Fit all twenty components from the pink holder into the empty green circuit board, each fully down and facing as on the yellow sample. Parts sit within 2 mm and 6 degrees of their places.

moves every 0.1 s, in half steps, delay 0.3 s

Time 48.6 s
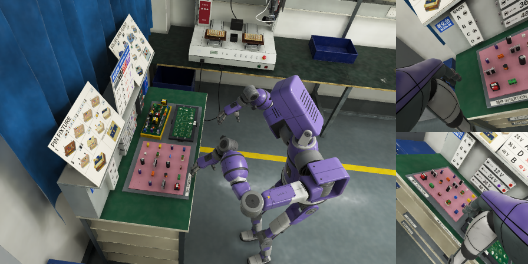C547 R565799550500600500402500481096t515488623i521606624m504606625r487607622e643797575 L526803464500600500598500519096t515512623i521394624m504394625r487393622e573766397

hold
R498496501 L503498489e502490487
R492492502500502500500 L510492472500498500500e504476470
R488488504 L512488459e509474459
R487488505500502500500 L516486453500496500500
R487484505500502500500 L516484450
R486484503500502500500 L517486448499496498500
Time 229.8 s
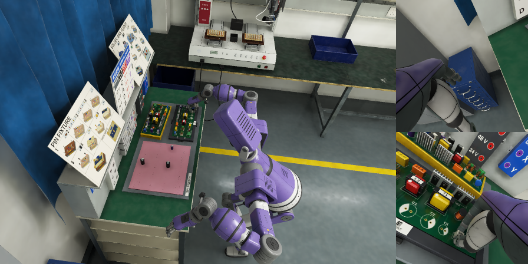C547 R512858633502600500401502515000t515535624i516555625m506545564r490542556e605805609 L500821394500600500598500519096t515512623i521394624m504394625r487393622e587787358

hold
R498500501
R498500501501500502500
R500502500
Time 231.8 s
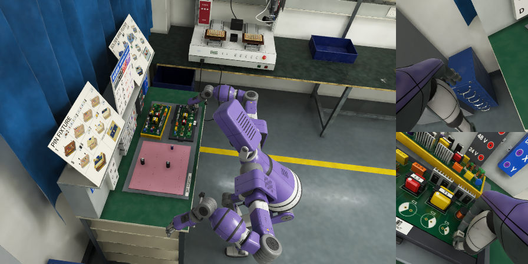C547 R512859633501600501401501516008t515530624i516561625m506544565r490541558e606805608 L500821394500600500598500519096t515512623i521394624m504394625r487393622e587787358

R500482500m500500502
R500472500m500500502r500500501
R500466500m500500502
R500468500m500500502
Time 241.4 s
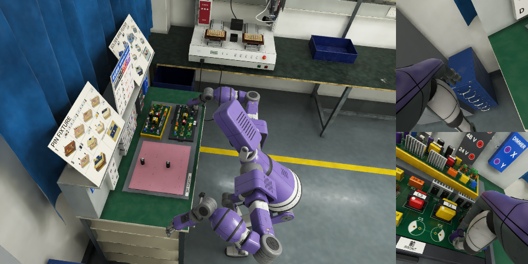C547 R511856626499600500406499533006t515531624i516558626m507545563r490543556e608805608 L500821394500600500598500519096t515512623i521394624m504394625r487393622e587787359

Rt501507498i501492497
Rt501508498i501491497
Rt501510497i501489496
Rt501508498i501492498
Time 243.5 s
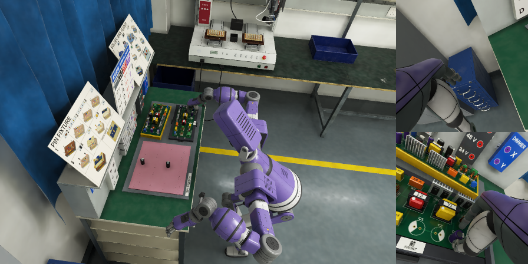C547 R511855626499600500406500533012t515528624i515566626m506543572r490540565e609805608 L500821394500600500598500519096t515512623i521394624m504394625r487393622e587787359

hold
hold
R495488487498498501500t500494500i499505499
R491478471498492501500t500490500i499509499
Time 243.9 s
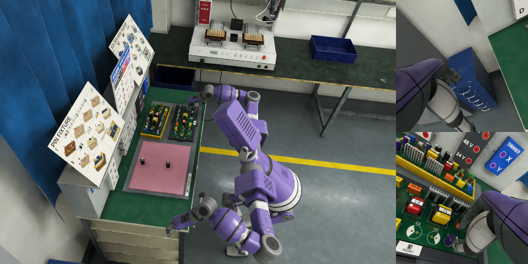C547 R511850626499600500406500533012t515528624i515566626m506543574r490540566e609805608 L500821394500600500598500519096t515512623i521394624m504394625r487393622e587787359

R482480448500482500500i500509500
R474488425502470499500
R468494410500462500500
R465496400500454500500
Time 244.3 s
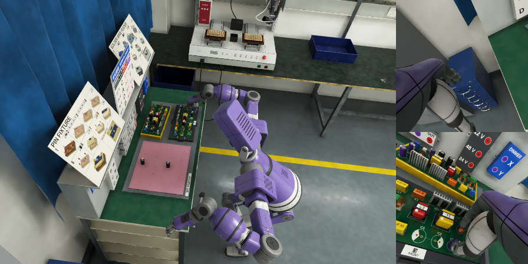C547 R510847622499600499404499529022t515521624i515573625m506543574r490540566e608805608 L500821394500600500598500519096t515512623i521394624m504394625r487393622e587787359

R465498400500450500500
R466498402500446500500
R468498406498442501500
R471498415499444498500
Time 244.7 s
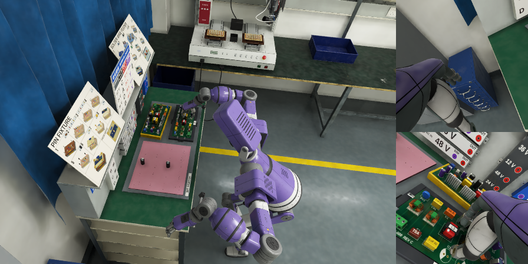C547 R503845603499600500400499500027t515518624i515576625m506543574r490540566e603804609 L500821394500600500598500519096t515512623i521394624m504394625r487393622e587787359

R471498420499442498500
R473500423500444500500e436492497
R474500425498444501500e437490494
R475498427498444501500e432490490
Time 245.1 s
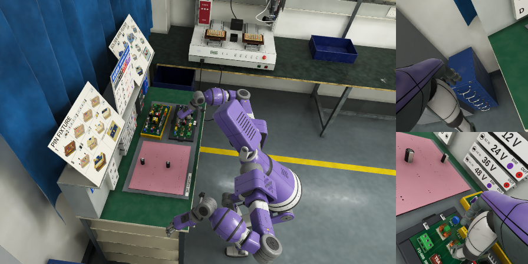C547 R496845583500600500409500460027t515518624i515576625m506543574r490540566e592803609 L500821394500600500598500519096t515512623i521394624m504394625r487393622e587787359

R475500427500442500500e425492485
R473498428500444500500
R474498425500442500500
R473498423500444500500
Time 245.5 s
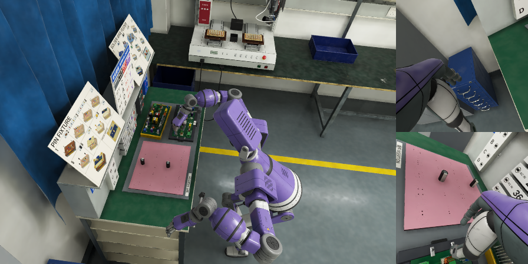C547 R491845567500600499433500426027t515518624i515576625m506543574r490540566e578801608 L500821394500600500598500519096t515512623i521394624m504394625r487393622e587786359

R473498419500442500500
R471500415500444500500
R467500408500444500500e410496438
R466498402500446500500e408494425
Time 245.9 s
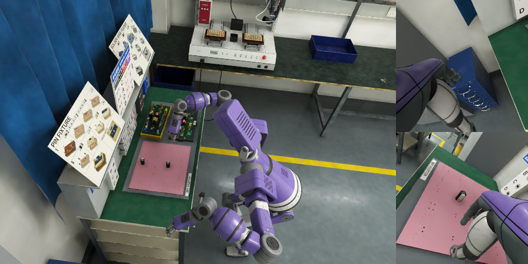C547 R485844551500600500470500405027t515518624i515576625m506543574r490540566e560801602 L500821394500600500598500519096t515512623i521394624m504394625r487393622e587787359

R466498398501448502500e408496414
R467502399501454502500e416500407
R468506410500462500500e433502409
R473512423500470500500e447506417
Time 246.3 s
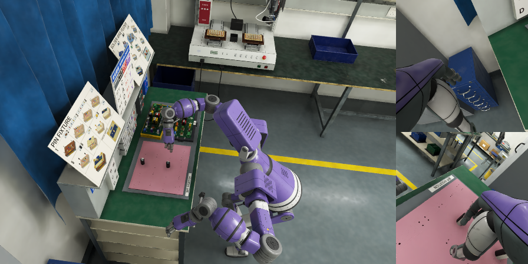C547 R478844531500600500511500401027t515518624i515576625m506543574r490540566e540800589 L500821394500600500598500519096t515512623i521394624m504394625r487393622e587787359

R481522446500480500500e467510441
R492528473501490502500
R496518489
R498508497
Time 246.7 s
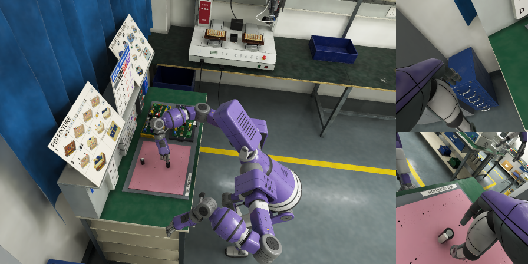C547 R472846513501600500537500407027t515518624i515576625m506543574r490540566e525801569 L500821394500600500598500519096t515512623i521394624m504394625r487393622e587787359

hold
hold
R513518507t501503500i500497500
R525534511500498500500t501505500i500495500
R522536511t500505500i500495500
